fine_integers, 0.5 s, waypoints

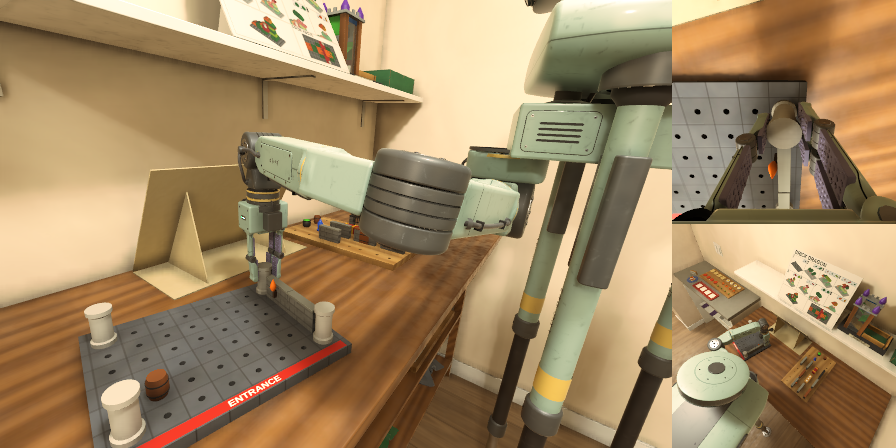R 640 181 67, 0 0 -100, -39 -92 0, 31. Base. Camera 254 662 355, 41 -87 -28, -90 -44 6
64041,18110,6698,-30778,6264,-63,3093,0,0,0

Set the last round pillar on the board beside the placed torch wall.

64064,18119,6525,-30777,6264,-63,4615,1,-19,-1
